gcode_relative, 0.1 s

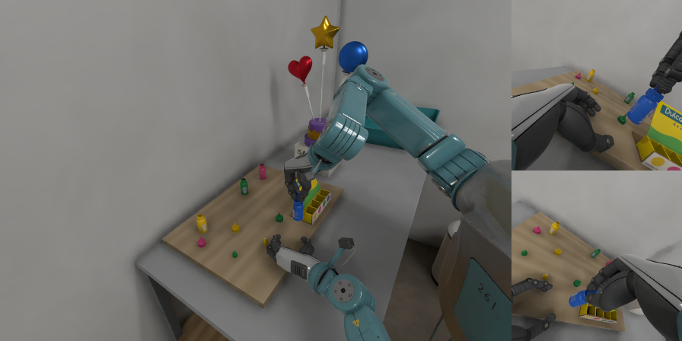R 462 -304 162, -3 -4 -100, 49 -87 2, 3, tips 15 36 124, 24 54 125, 6 55 125. L 490 -265 46, -13 -94 -33, -99 14 0, 52, tips 15 -13 124, 21 -80 125, 4 -80 125. Base. Camera 575 215 555, -2 -86 -51, -100 6 -7

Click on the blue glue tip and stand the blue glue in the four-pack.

T1 G91 G1 X-11.2 Y-12.5 Z0.8 A0.0 B0.4 C9.5 S0.0
T2 G91 G1 X0.0 Y0.0 Z0.0 A0.0 B0.0 C0.0 S52.2
